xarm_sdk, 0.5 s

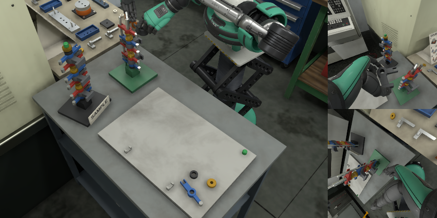R 404 -235 247, -2 99 -17, 40 -15 -90, 96, tips 15 -12 123, 21 106 124, 4 106 125, -13 107 122, -28 104 102. L 482 40 351, 7 -47 -88, -99 -14 0, 44, tips 15 -6 124, 14 -85 125, 6 -45 63, -10 -43 56, -22 -42 50. Base. Camera 918 925 1079, -31 -55 -77, -86 50 -1
right.set_servo_cartesian([403.6, -235.1, 247.3, -100.5, -23.2, 5.3])
right.set_gripper_position(850)
right.move_thumb(15.0, -12.0, 123.1)
right.move_index(21.1, 105.7, 124.2)
right.move_middle(4.0, 106.2, 125.3)
right.move_ring(-12.5, 106.7, 121.6)
right.move_little(-28.2, 104.4, 102.2)
left.set_servo_cartesian([481.7, 40.1, 351.1, 180.0, -28.3, -82.0])
left.set_gripper_position(389)
left.move_thumb(14.8, -6.2, 124.4)
left.move_index(14.2, -85.3, 125.2)
left.move_middle(6.3, -44.9, 62.5)
left.move_ring(-9.8, -42.5, 55.9)
left.move_little(-22.0, -41.6, 50.5)
base.move(0.0, 0.0, 0.0)

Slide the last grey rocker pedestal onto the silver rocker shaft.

right.set_servo_cartesian([403.7, -235.6, 247.0, -100.5, -23.3, 5.3])
right.move_thumb(14.9, -11.9, 123.1)
right.move_ring(-12.6, 106.7, 121.6)
right.move_little(-28.2, 104.3, 102.2)
left.set_servo_cartesian([493.4, -52.7, 380.9, 179.3, -28.3, -69.8])
left.set_gripper_position(251)
left.move_thumb(16.3, -29.4, 122.3)
left.move_index(17.1, -62.9, 123.1)
left.move_ring(-9.9, -42.3, 56.2)
left.move_little(-21.4, -40.8, 51.1)
base.move(0.1, 0.0, 0.0)
